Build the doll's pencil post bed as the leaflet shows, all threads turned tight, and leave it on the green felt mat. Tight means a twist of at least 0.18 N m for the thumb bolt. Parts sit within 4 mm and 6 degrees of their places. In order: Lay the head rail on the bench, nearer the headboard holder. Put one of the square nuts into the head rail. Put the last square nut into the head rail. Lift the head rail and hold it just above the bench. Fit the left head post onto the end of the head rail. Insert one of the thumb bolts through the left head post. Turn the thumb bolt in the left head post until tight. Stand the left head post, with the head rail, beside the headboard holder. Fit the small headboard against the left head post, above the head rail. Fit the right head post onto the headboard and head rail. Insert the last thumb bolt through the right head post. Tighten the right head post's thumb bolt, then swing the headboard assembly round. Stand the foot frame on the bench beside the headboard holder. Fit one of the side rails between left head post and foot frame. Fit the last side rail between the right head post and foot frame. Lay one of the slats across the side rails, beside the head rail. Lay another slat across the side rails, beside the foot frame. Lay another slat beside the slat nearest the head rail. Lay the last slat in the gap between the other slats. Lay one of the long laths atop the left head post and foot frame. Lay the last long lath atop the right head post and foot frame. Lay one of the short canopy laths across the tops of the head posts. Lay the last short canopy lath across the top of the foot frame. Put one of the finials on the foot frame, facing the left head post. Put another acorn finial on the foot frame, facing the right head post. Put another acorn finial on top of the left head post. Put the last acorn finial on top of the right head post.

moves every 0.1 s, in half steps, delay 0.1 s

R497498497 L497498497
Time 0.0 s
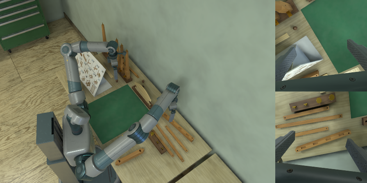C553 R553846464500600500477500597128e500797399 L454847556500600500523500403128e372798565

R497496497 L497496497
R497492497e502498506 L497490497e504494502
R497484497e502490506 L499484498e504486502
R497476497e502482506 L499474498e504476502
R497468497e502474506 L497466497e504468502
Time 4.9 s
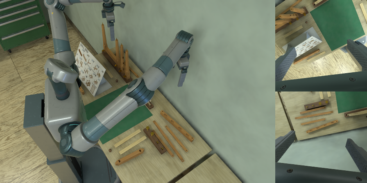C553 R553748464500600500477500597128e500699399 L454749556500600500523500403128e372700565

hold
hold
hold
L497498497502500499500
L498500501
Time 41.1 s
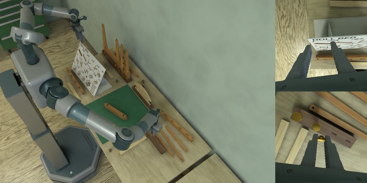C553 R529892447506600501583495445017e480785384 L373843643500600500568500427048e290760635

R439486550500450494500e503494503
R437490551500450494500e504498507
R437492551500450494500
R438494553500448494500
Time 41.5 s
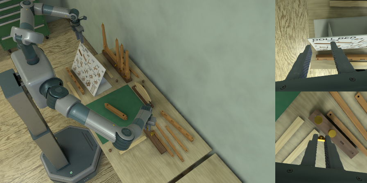C553 R519889455510599503595491470017e480784384 L373843643500600500568500427048e290760635

R438496553500448494500
R438498553500448494500
R436500554502450493500
R436500554502450493500
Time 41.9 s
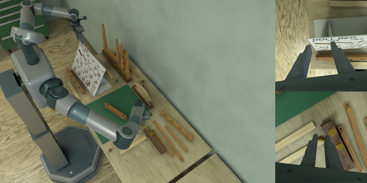C553 R509889464513599506599487499017e481784385 L373843643500600500568500427048e290760635

R436502554502450493500
R436504554500450494500e514510533
R434506554500450494500e515510537
R435510556500450494500
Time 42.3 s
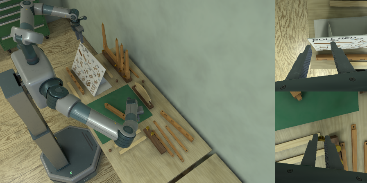C553 R499889473514598510595483527017e482786389 L373843643500600500568500427048e290760635

R432512555500448494500
R431518557500448494500
R429524558502448493500
R430530560502450493500
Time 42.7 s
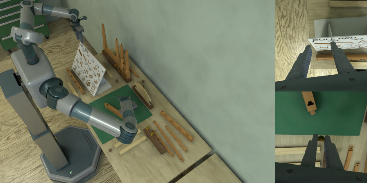C553 R488891482515598514583480553017e485789395 L373843643500600500568500427048e290760635

R429536558502452493500e511532564
R439544550500458494500e508536561
R450548540500466494500e504536556
R468546524
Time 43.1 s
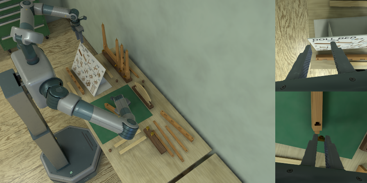C553 R477897492514597519564477573017e486795405 L373843643500600500568500427048e290760635

R483540512501490497500
hold
R499512498
hold
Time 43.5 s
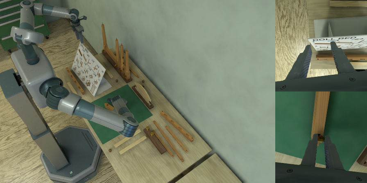C553 R473904495514597520557476579017e486799409 L373843644500600500568500427048e289760635

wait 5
R499498496
hold
hold
R499502498
R499504498
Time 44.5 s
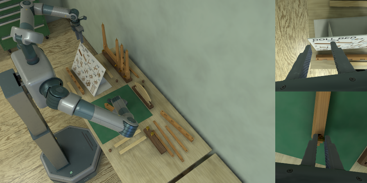C553 R473905495514597520557476579017e486800409 L373843643500600500568500427048e289760635

R497506499
R497506499500498500500
R499506496
R501504496
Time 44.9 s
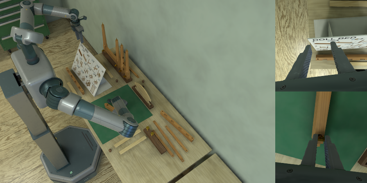C553 R473906495514597520557476579017e485800409 L373843643500600500568500427048e289760635

R500502494500500500500
R500500494
R497498492
R495498491
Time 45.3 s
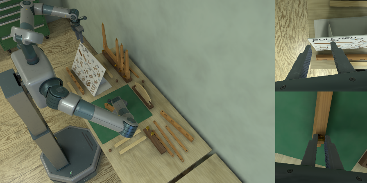C553 R473906494514597520556476579017e485800409 L373843643500600500568500427048e289760635

R496500493495500504500
R498502494484500510500
R502502499476500517500
R503502501469500521500
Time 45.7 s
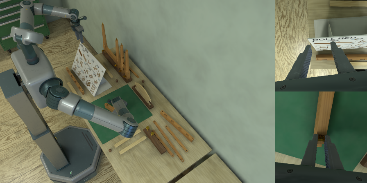C553 R473906493512598517557479580017e486800410 L373843643500600500568500427048e289760635

R501500502469500521500
R499502503478500516500
R498502501
R497506499
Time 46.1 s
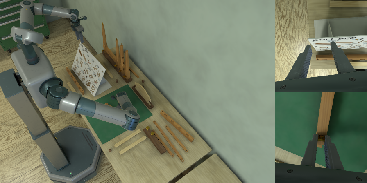C553 R473907494501600501558498581017e489798421 L373843644500600500568500427048e290760635

R499506498
hold
hold
hold
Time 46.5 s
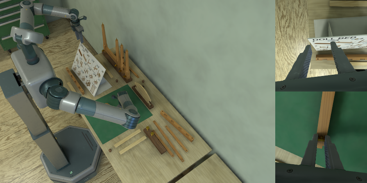C553 R473908494500600500558501581017e488798422 L373843643500600500568500427048e289760635

R499500498
hold
R499500498502500499511
hold
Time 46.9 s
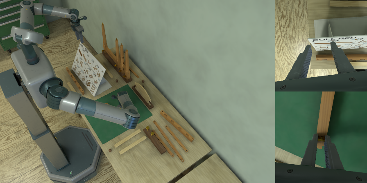C553 R473908494500600500558500581017e488798422 L373843644500600500568500427048e289760635

hold
hold
hold
R499490496e504490507 L504500486500496500500
R499476498500500500519 L511506469498492501500
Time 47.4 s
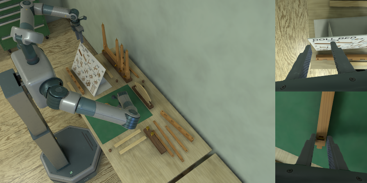C553 R473908494500600500558500581028e488798422 L373843643500600500568500427048e289760635

R498454511500506500500 L520512447497486499500
R494432532503516501500 L529518429496480499500
R490420558506528500500 L537522409496474499500
R485418581508538499500 L545528392494470500500
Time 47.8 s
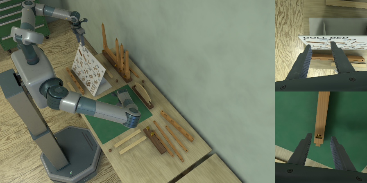C553 R473901497500600501562499579047e490795422 L377846635500600499574499433048e292760636

R484424596510546499500 L552532379491466499500e577504514
R484426603511548501500 L555534371491462499500
R483428605511550501500 L557534369491460499500
R483426605511550501500 L556534367491460499500
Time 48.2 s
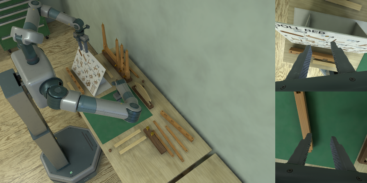C553 R471889513501600506579495561047e491793430 L385851617501600495586497448048e303761638

R483428605511550501500 L557534369491460499500e600518508
R483426605513550500500 L558534368489460498500
R483428605513548500500e496486582 L559534370489460499500
R485426604512548498500e495482584 L562534371489460499500
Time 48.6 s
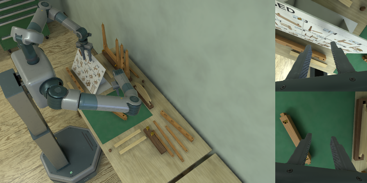C553 R468877530503599511593493535047e491792442 L395857596503600491595494469048e319764640

R485426604512550498500e491480590 L564534372491460499500
R484426603510550499500 L566536372490458497500
R485426604513550500500 L567536374490456497500
R484426603513550500500 L569534373490456497500
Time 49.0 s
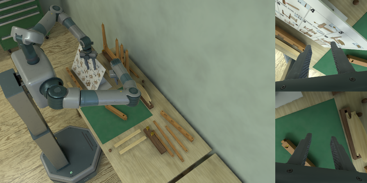C553 R466865547508598516599491508047e490788456 L405863575506599487599493492048e338770638

R484426603513550500500 L570536377489456499500e617558458
R484426603513548500500 L572538378489456499500
R484426603510548499500 L574542382489456499500
R484426603510548499500 L574546384490456497500
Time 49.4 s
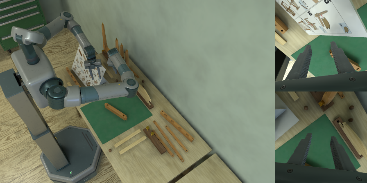C553 R464854565512597519598492479047e486785470 L417870556509598484598493517048e357780631

R484426603512550498500 L576552387490456497500
R484426603512550498500 L574556390490456497500e584582425
R484426601513550500500 L576562394491456499500e577584421
R486424602513550500500 L576566396490456497500e569584417
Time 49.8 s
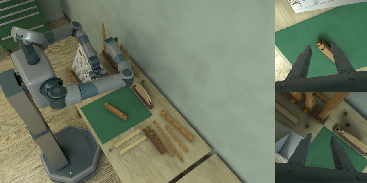C553 R461842582518596520588493453047e480781486 L429878538514597482591494541048e373793621

R486426600512548498500 L578570399490456497500
R486428600512548498500 L577574404490456497500
R486434589510544499500 L577576410491458499500
R488444576510538499500 L577578415491458499500
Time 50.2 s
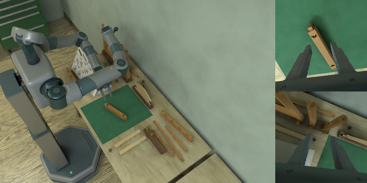C553 R459830599524595520571497430047e470774502 L442890522519596481578497562048e384807606

R490454558508530499500 L569572424493462498500
R492464545506524498500 L556564436495468498500
R495474529504516499500 L545550451497474497500
R497484516504508499500 L536540462497480497500
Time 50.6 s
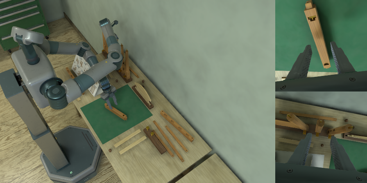C553 R458823609528594519558499419047e460769513 L453902509523595481564500577048e390819591

L524528477
L513516487497494499500
R499498496
hold
